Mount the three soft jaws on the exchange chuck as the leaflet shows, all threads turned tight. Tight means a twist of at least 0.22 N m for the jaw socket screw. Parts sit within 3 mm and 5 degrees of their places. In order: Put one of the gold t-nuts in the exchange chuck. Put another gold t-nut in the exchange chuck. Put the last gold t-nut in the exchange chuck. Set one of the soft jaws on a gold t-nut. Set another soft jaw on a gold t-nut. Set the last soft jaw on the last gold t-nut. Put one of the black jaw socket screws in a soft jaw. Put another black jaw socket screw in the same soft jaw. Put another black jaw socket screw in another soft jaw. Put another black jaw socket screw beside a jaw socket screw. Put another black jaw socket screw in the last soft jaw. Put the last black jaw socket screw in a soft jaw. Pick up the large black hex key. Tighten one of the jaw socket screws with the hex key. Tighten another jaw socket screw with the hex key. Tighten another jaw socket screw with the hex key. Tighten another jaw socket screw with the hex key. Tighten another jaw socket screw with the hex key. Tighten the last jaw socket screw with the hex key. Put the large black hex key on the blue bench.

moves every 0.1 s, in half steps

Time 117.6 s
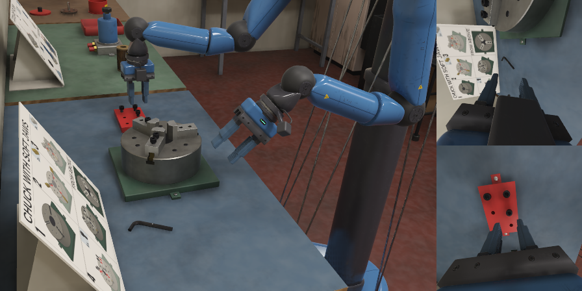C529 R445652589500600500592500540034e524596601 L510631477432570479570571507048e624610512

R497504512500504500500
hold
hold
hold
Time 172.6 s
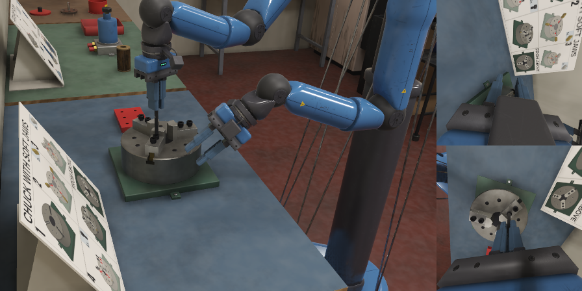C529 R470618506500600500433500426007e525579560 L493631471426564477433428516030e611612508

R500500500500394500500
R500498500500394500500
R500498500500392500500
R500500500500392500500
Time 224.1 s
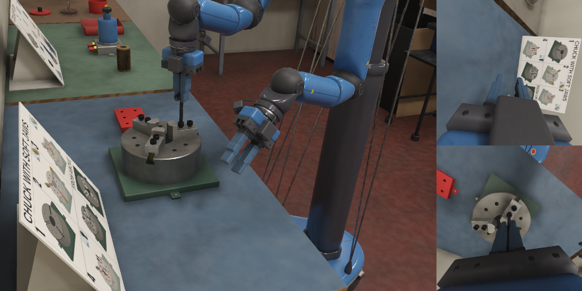C529 R484620524500600500585500447007e525576591 L515631462448564444433428480030e598612553

R500498500500614500500
R502498500500614500500
R502498500500614500500
R500498500500614500500
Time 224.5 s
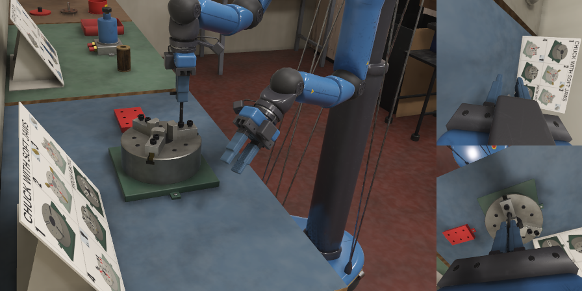C529 R484620524500600500513500401007e525576590 L515631462448564444433428480030e598612553

R500498500500612500500
R500498500500612500500
R500498500500614500500
R500498500500614500500
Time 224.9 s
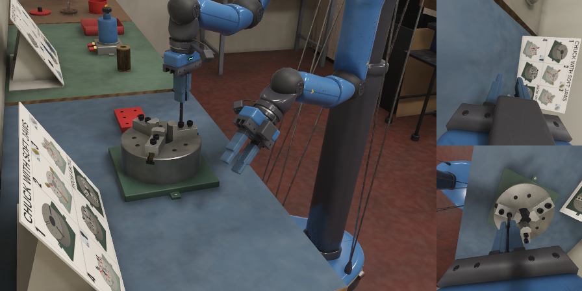C529 R484620523500600500442500419007e525576590 L515631462448564444433428480030e598612553

R500498500500614500500
R500498500500612500500
R500498500500612502500
R500498500500606502500
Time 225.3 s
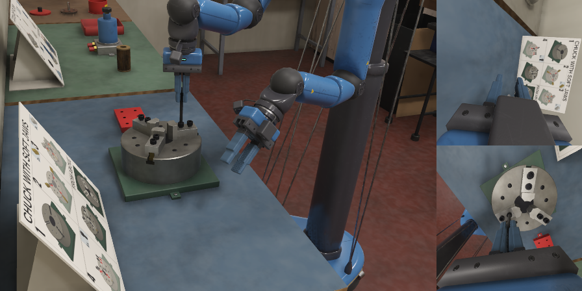C529 R484620523500600500400500503007e525576590 L515631462448564444433428480030e598612553

R500496500500566500500
R500492500500522500500
R500488500
R500486502500492500500
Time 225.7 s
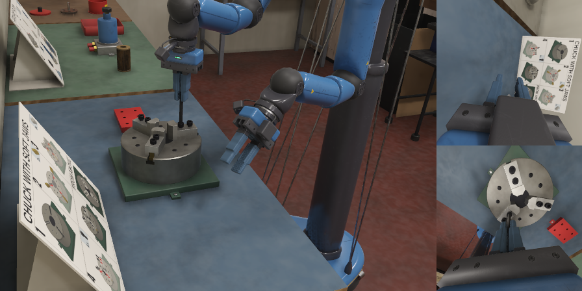C529 R484619523500600500405500532007e525575590 L515631462448564444433428480030e598612553

R500492502500452500500
R502498500500410500500
R502500500500390500500
R502500500500388500500
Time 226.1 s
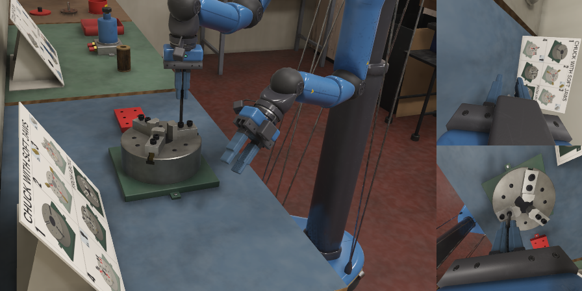C529 R484618523500600500403500475007e525575590 L515631462448564444433428480030e598612553

R500500502500388500500
R500498502500388500500
R500498502500388500500
R500500502500386500500
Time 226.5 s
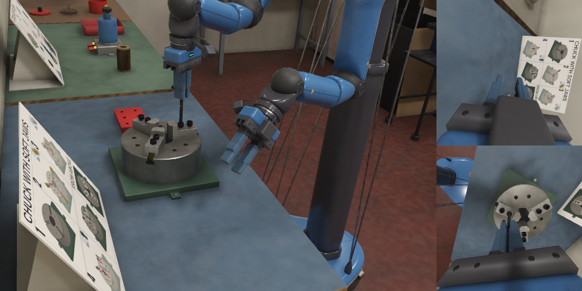C529 R484618524500600500456500410007e525575590 L515631462448564444433428480030e598612553

R500500502500386500500
R500498500500388500500
R500498500500388500500
R500498502500386500500
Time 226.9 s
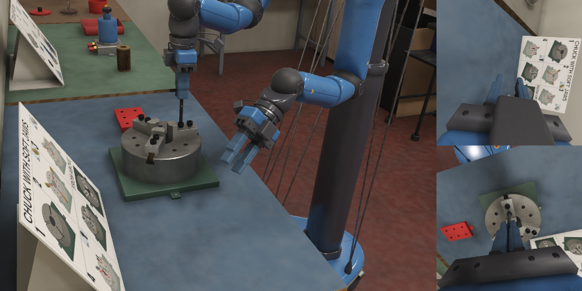C529 R484618524500600500540500408007e525576590 L515631462448564444433428480030e598612553

R500500502500386500500
R500500500500388500500
R500498500500388500500
R500498500500386502500
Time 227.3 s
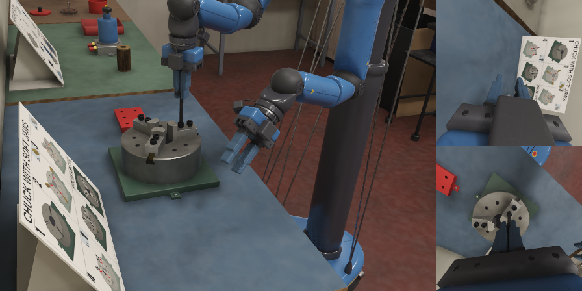C529 R484618524501600500596499471007e525576590 L515631462448564444433428480030e598612553

R500500500500386502500
R500500500500388500500
R500498500500388500500
R500498500500388500500
